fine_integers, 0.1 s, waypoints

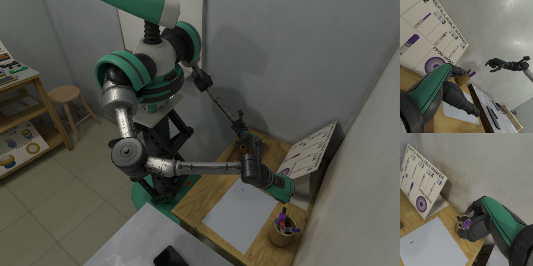R 621 -213 270, -6 32 -94, 96 27 3, 27, tips 15 18 125, 15 76 125, 6 44 74, -10 40 66, -21 39 60. L 454 48 157, 1 -100 6, -99 -2 -11, 96, tips 15 12 123, 21 -101 126, 4 -106 125, -12 -107 122, -28 -104 102. Base. Camera 588 -732 916, -33 68 -66, 89 45 1
62150,-21336,27029,-17321,-22996,-3301,2701,1531,1767,12454,1515,7561,12536,639,4373,7398,-978,4005,6575,-2146,3869,5995,45405,4846,15687,11189,-12382,13334,9600,1520,1225,12301,2085,-10129,12561,429,-10587,12505,-1236,-10680,12182,-2841,-10390,10248,0,0,0

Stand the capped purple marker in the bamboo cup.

done
